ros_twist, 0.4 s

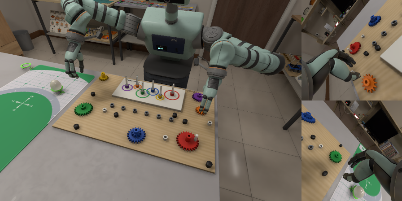R 634 -271 127, 0 0 -100, 100 -1 0, 27, tips 12 19 104, 20 59 105, 6 59 106. L 605 230 68, -1 0 -100, -100 1 1, 27, tips 13 -20 105, 20 -59 106, 6 -59 106. Base. Camera 1075 151 482, -71 -19 -67, -29 96 3

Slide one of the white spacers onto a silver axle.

right_twist: {linear: {x: 0.000, y: 0.001, z: 0.000}, angular: {x: 0.00, y: 0.00, z: 0.00}}
right_gripper: {position: 0.027}
right_thumb: {thumb_x: 0.000, thumb_y: 0.000, thumb_z: 0.000}
right_index: {index_x: 0.000, index_y: 0.000, index_z: 0.000}
right_middle: {middle_x: 0.000, middle_y: 0.000, middle_z: 0.000}
left_twist: {linear: {x: 0.056, y: 0.087, z: -0.044}, angular: {x: 0.00, y: 0.00, z: 0.00}}
left_gripper: {position: 0.027}
left_thumb: {thumb_x: 0.000, thumb_y: 0.000, thumb_z: 0.000}
left_index: {index_x: 0.000, index_y: 0.000, index_z: 0.000}
left_middle: {middle_x: 0.000, middle_y: 0.000, middle_z: 0.000}
cmd_vel: {linear: {x: 0.000, y: 0.000}, angular: {z: 0.000}}
